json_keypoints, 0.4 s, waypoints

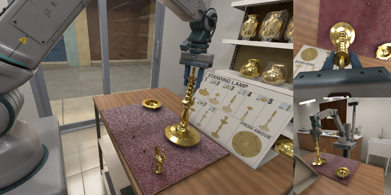R 647 -10 275, 1 0 -100, -29 96 -1, 39. Camera 198 -387 447, 49 77 -40, 85 -52 6
{"arm": {"points": [646.5, -9.5, 394.6, 655.8, -38.1, 274.7, 638.8, 18.3, 274.4]}}

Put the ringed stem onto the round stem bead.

{"arm": {"points": [644.9, -13.0, 392.3, 628.2, -31.2, 272.3, 660.8, 5.7, 272.2]}}
